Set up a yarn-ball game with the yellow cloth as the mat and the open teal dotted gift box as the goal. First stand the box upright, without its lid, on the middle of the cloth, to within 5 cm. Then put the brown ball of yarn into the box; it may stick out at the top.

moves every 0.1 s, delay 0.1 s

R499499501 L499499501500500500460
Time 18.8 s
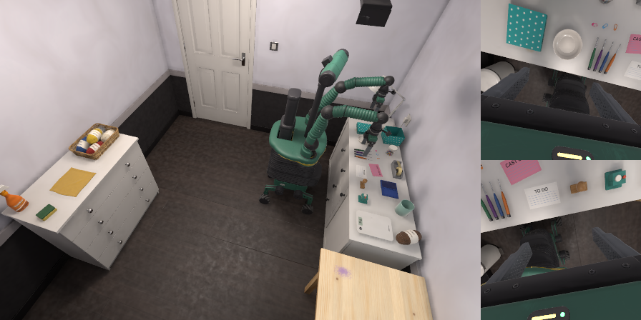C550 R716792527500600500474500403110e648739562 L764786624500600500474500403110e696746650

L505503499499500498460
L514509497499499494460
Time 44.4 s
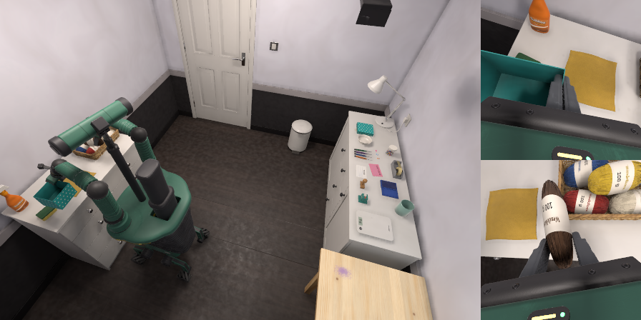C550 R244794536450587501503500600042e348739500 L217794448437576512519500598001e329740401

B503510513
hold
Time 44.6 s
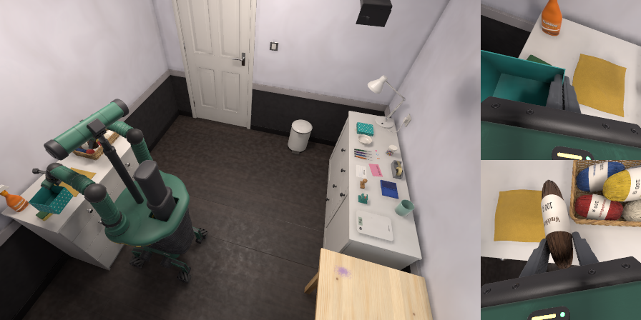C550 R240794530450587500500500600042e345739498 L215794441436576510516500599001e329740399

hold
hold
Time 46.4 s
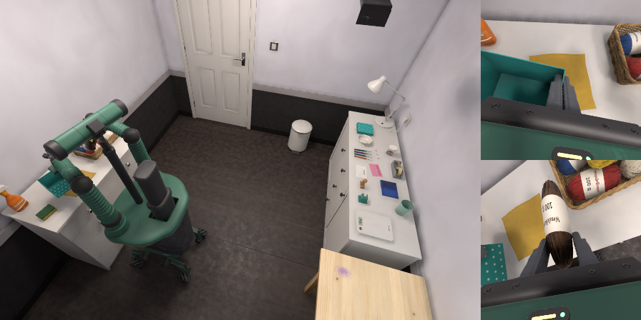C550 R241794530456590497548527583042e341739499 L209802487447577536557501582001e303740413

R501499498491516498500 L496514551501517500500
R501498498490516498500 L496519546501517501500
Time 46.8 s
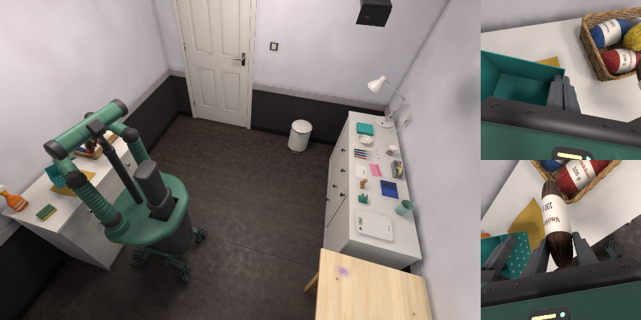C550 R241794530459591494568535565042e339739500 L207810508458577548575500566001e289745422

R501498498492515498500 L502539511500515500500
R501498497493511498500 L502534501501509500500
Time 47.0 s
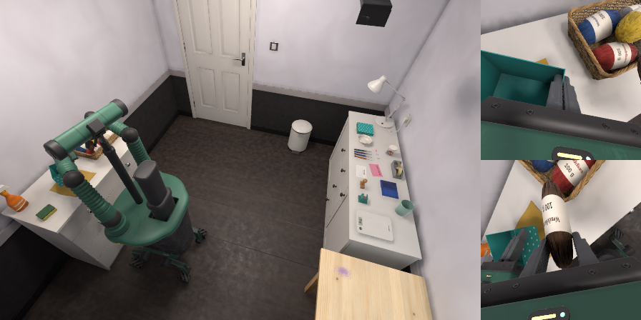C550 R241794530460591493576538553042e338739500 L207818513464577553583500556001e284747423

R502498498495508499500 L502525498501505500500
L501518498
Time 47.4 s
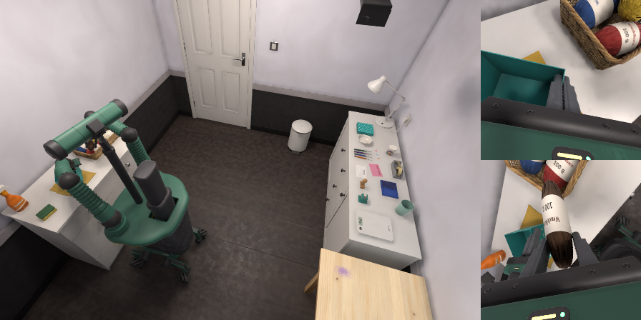C550 R241794530460591491581539543042e338739500 L207829514468577556586500550001e280749423

L501501498
hold
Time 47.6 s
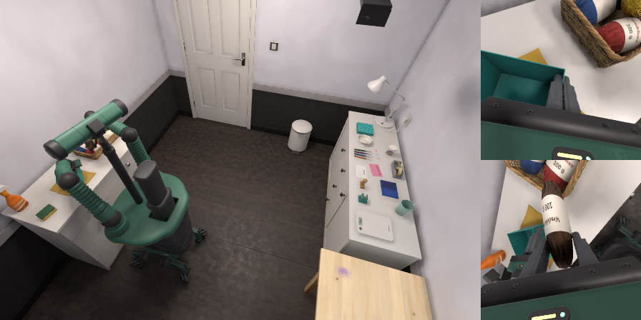C550 R241794530461591491581539543042e338739500 L207830513468577556586500550001e280749423

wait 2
R500498498
R500498497
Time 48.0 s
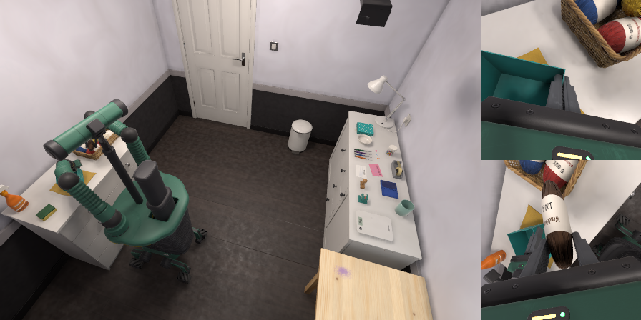C550 R241794530461591491581539543042e337739500 L207830513468577556586500550001e280749423

hold
hold
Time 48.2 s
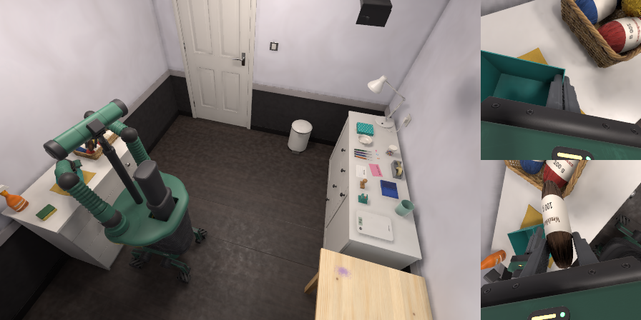C550 R241794529461591491581539543042e337739500 L207830513468577556586500550001e280749423

hold
L501498499500500501535
hold
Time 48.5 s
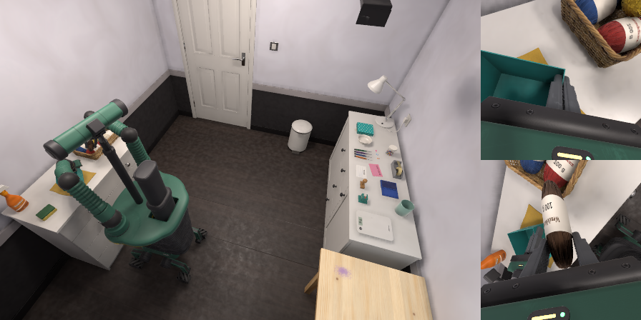C550 R241794529461591491581539543042e338739500 L207830513468577556586500550001e280749423

hold
hold
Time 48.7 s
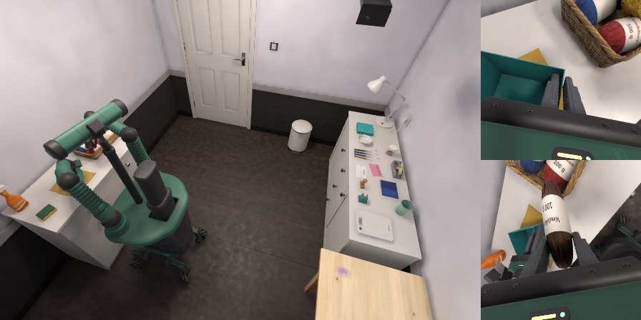C550 R241794529461591491581539543042e338739500 L207830513467576556586500550025e280749423

hold
hold
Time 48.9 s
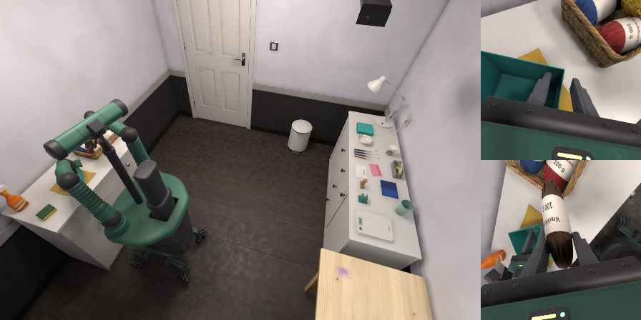C550 R241794529461591491581539543042e338739500 L207830513467577555586500550036e280749423

L502494496
L506486490
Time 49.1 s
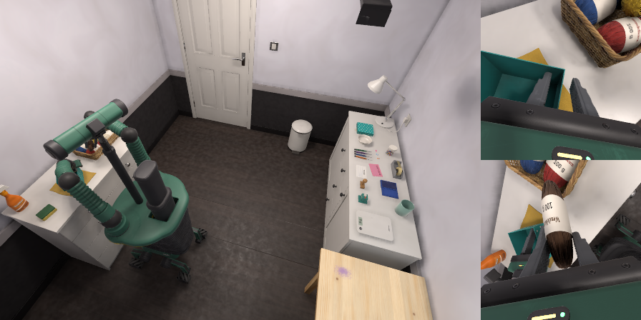C550 R241794529461591491581539543042e337739500 L207830513467577555586500550036e280749422

L510476482
L513468476
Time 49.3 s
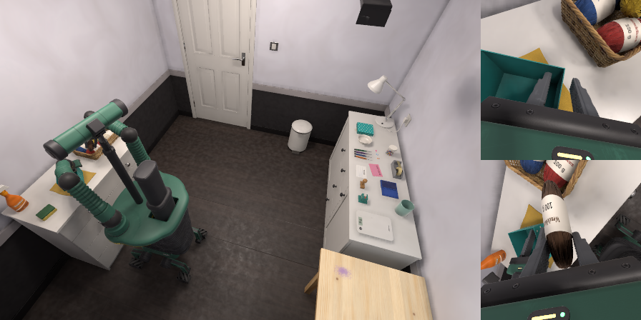C550 R241794529461591491581539543042e337739500 L208827511467576555586500551036e284747419

R499497496499503500500 L515465471500500499540
R494497493497506499500 L514466466500500499540
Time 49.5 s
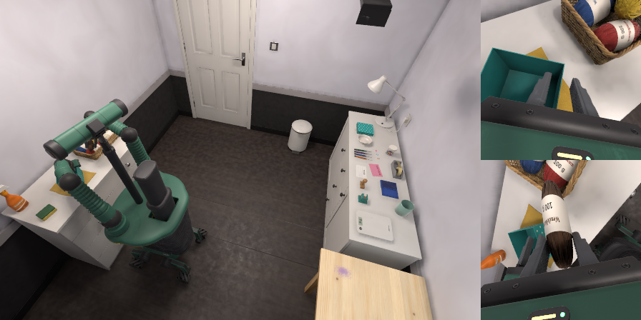C550 R241794529461591491581539543042e337739500 L211820506467576556586500551036e290743415

R489498489495510499500 L512468463500500500540
R485499485492513498500 L511469461500500500540
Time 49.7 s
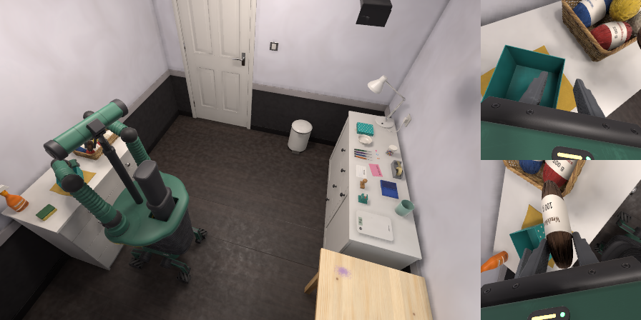C550 R239794528461592490584540537042e336739501 L214813498467576556586500551063e298741412

R483498483491515498500 L512470460499501499540
R482498483491516498500 L511470460
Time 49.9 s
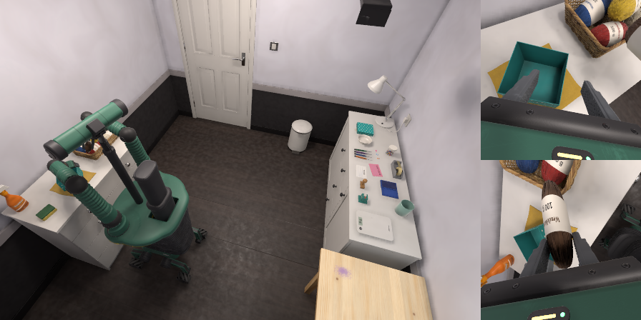C550 R235794524462592488588540525042e332739502 L217806490467576556586500551091e305739409

R482498483491516498500 L511471461
R482498483491516498500 L511472463
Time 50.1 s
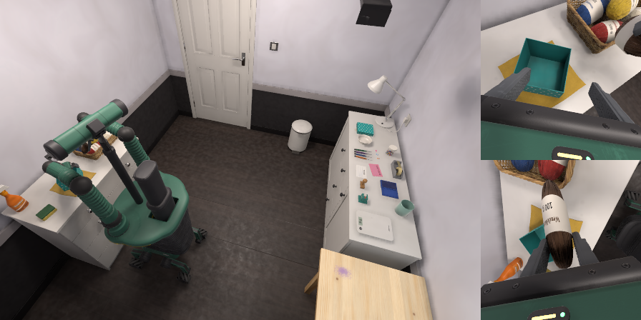C550 R231794521462592487591539511042e329739503 L219800482467576555586500551110e312739408

R482497483491516499500 L509475469
R482497483490516499500 L507481476500500500500
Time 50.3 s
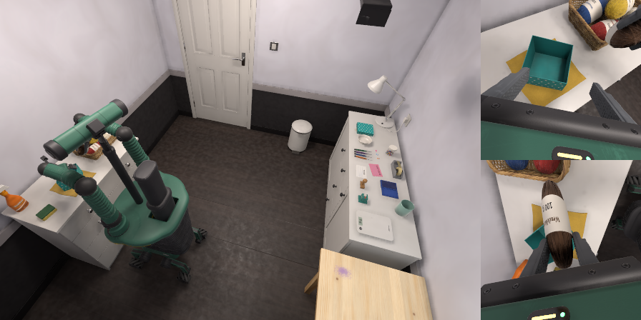C550 R227794517463592485593537497042e327740504 L221795474467576555586500551110e317739407

R481498483490516498500 L504488485
R481498484491516498500 L502495493
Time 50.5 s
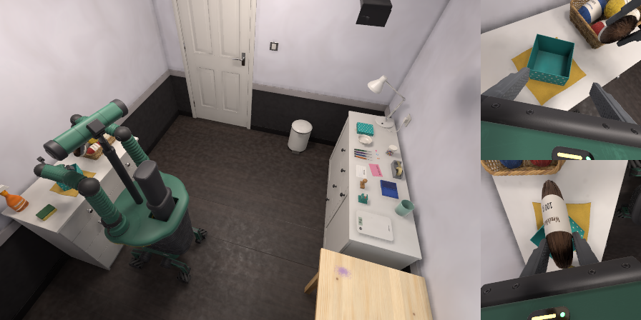C550 R223794513462591483592535483042e323741505 L222791470467576556586500551110e319739407

R481498484491516498500
R482498483491516499500
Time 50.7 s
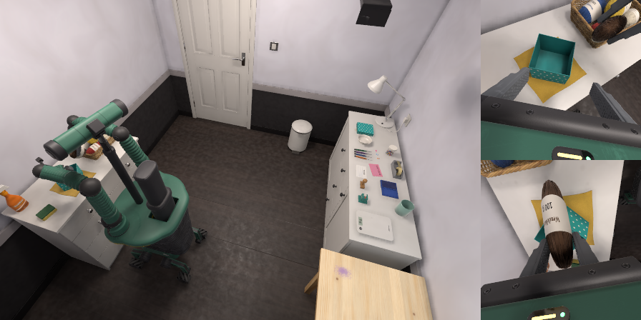C550 R219794510462591482590532470042e320741505 L222791469467576556586500551110e319739407

R482497483490516499500
R482497483490516498500
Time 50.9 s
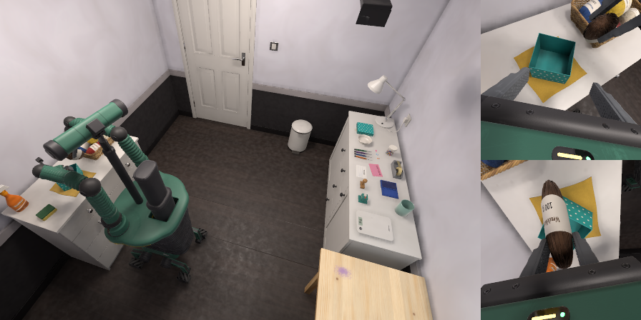C550 R215794506461590480586528457042e317742506 L222791469467577555586500551110e319739407

R482498483491516498500 L501498500
R481498484491516498500
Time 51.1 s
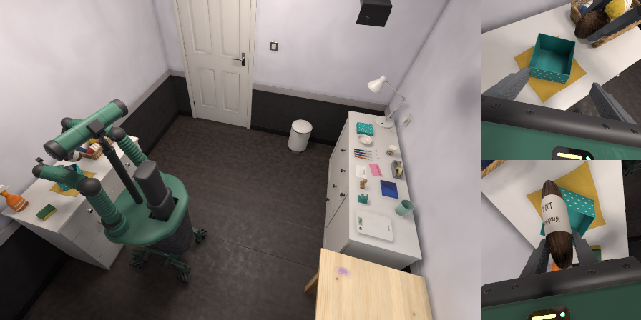C550 R211793503461589478581522445042e314743506 L222791469467577555586500551110e319739407

R482497483490516498500
R482497483490516498500
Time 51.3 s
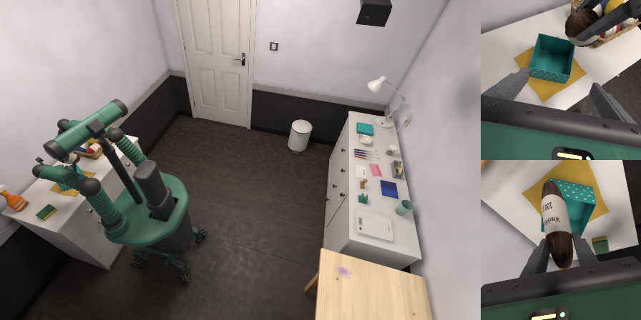C550 R207793499460589477574516435042e310744506 L222791469467577555586500551110e319739407

R482497484491516499500
R482497485492515499500
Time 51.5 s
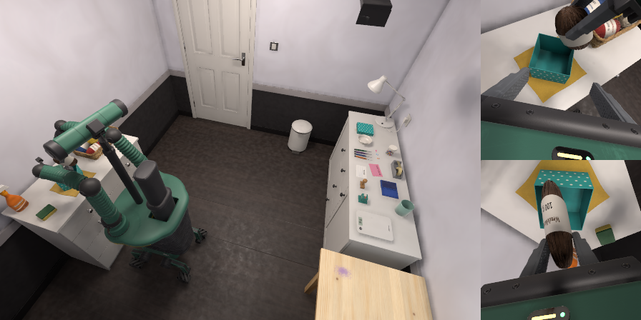C550 R203793496458588475566510425042e307746505 L222791469467577555586500551110e319739407

R485498487493513499500
R489498490494510499500
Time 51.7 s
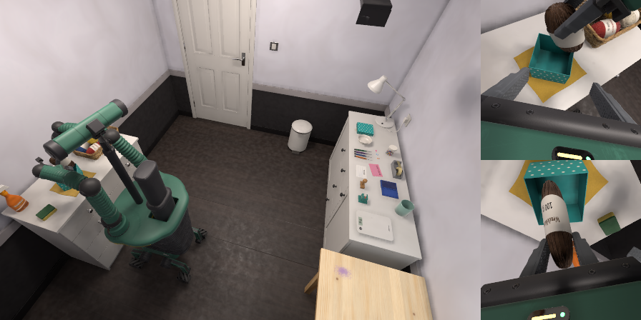C550 R199793492457587475557504418042e305747504 L222791469467577555586500551110e319739407

R494498494496506499500
R498498497498503500500
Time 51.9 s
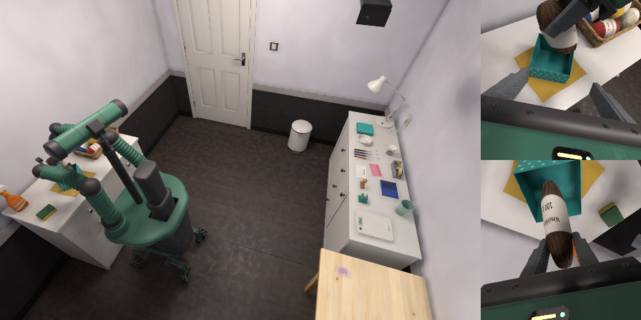C550 R196793490456586474552501414042e303748504 L222791469467577555586500551110e319739407

hold
hold
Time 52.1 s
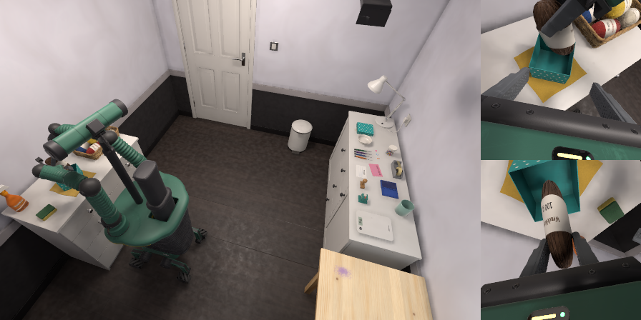C550 R196793490456586474550500413042e303747504 L222791469467577555586500551110e319739407

hold
hold
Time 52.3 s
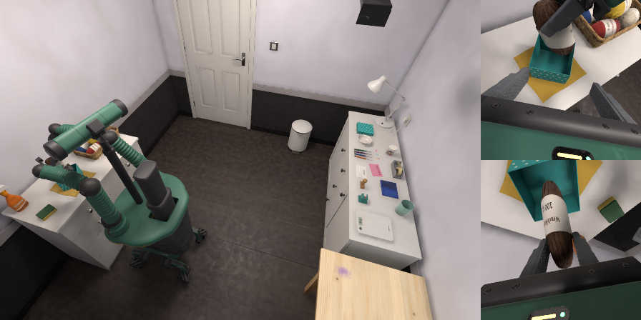C550 R196793490456586474550500413042e303747504 L222791469467577555586500551110e319739407

hold
R502498501
hold
R501498501
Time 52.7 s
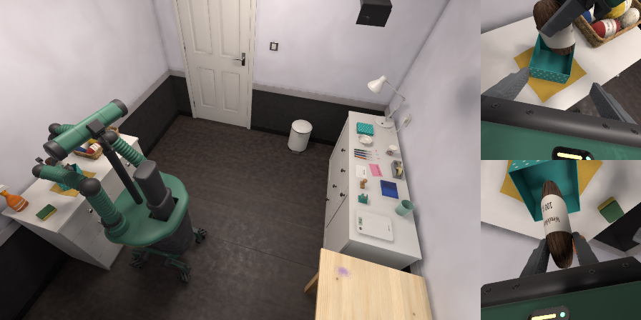C550 R196793490456586474550500413042e303747504 L222791469467577555586500551110e319739407

hold
hold
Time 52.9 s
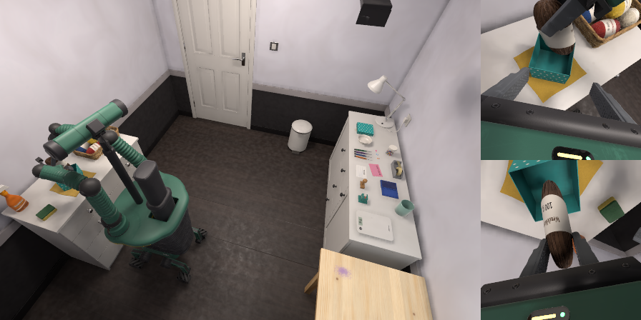C550 R196793490456586474550500413042e303747504 L222791469467577555586500551110e319739407

R501511500
R501524501
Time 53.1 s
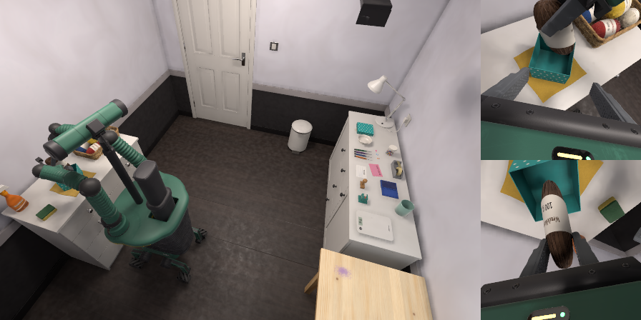C550 R196795490456586474550500414042e303747504 L222791469467577555586500551110e319739407

R501534501
R501538501
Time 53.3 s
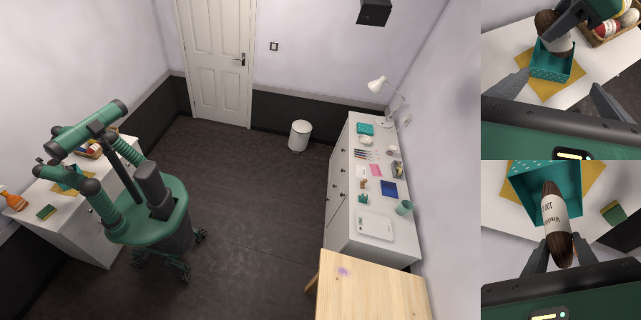C550 R196802491456586474550500414042e304747504 L222791469467577555586500551110e319739407

R502539501
R502536502
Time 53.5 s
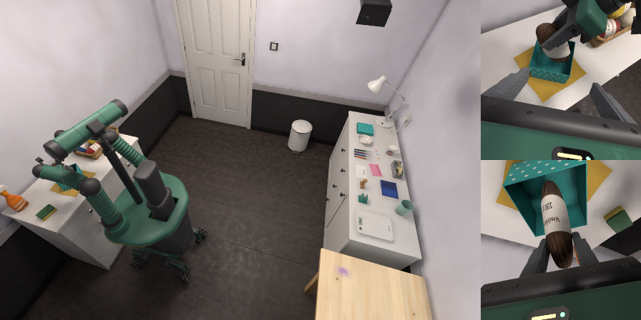C550 R196811491456586474550500414042e304747505 L222791469467577555586500551110e319739407

R501528501
R501520501
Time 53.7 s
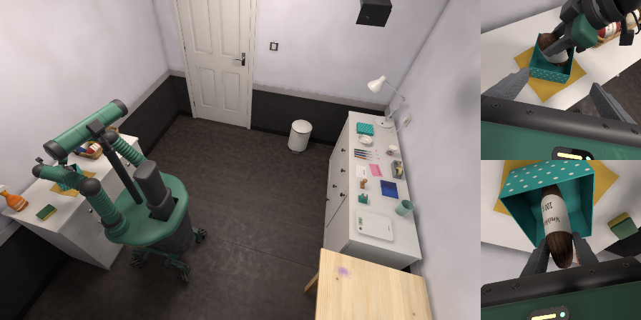C550 R195818491456586474550500414042e303748505 L222791469467577555586500551110e319739407

R501516500
R502513500
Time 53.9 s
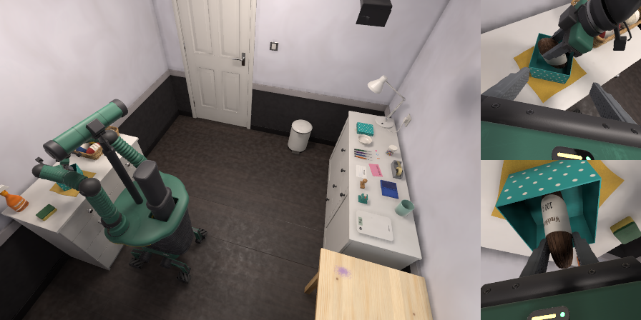C550 R195822491455586474550500413042e303748505 L222791469467577555586500551110e319739407

R502508500
R502508501500499499500
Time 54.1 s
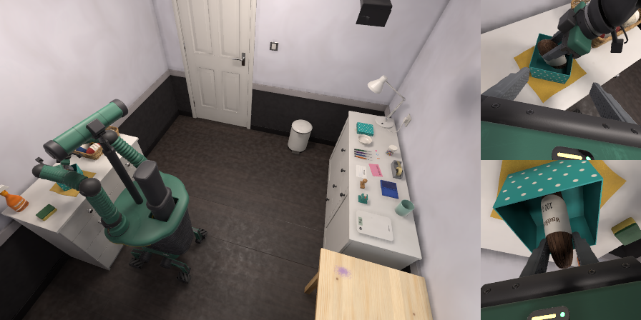C550 R195822491454585474550501413042e303748505 L223791469467576556586500551110e319739407

hold
R502508501
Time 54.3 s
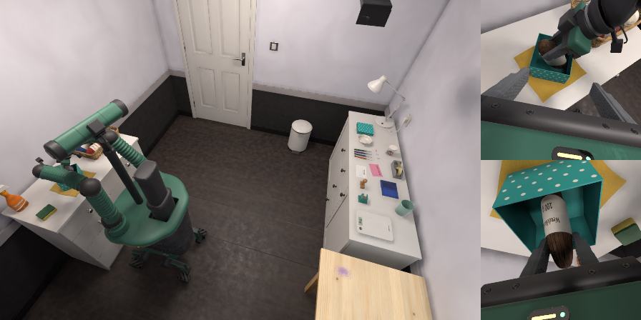C550 R195822491455585474551500414042e302748505 L223791469467576556586500551110e319739407

R502508501500500498540
R503508501500500498540 L501499501
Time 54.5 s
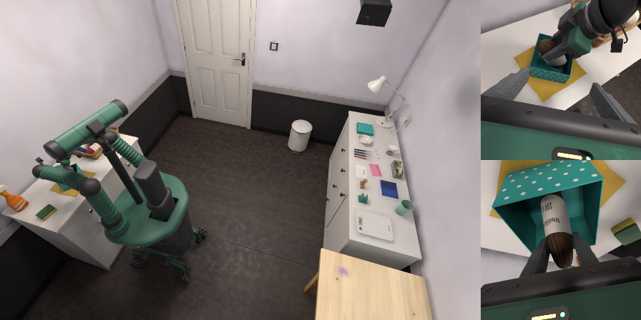C550 R195822491455585474551500414044e302748505 L223791469467576556586500551110e319739407

R503507501500500499540
R501499501500500500532
